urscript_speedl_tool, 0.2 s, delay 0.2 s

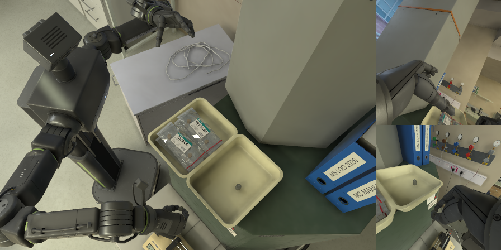R -20 744 131, 23 86 45, 89 0 -46, 1, tips 12 29 104, 13 47 105, 6 37 55, -9 35 49, -18 34 44. L -42 569 578, 13 10 -99, -90 44 -8, 81, tips 13 10 103, 18 -89 104, 3 -89 105, -11 -90 102, -24 -88 86. Camera 2224, 0 89 46, 100 0 0

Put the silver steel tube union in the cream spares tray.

speedl(in_tool([0.151, 0.099, 0.138, 0.09, -0.54, -0.21]), a=5) # right
rq_move(255) # right
set_thumb([0.000, 0.000, 0.000]) # right
set_index([0.000, 0.000, 0.000]) # right
set_middle([0.000, 0.000, 0.000]) # right
set_ring([0.000, 0.000, 0.000]) # right
set_little([0.000, 0.000, 0.000]) # right
speedl(in_tool([-0.003, -0.004, -0.004, 0.00, 0.00, 0.00]), a=5) # left
rq_move(0) # left
set_thumb([0.000, 0.000, 0.000]) # left
set_index([0.000, 0.000, 0.000]) # left
set_middle([0.000, 0.000, 0.000]) # left
set_ring([0.000, 0.000, 0.000]) # left
set_little([0.000, 0.000, 0.000]) # left
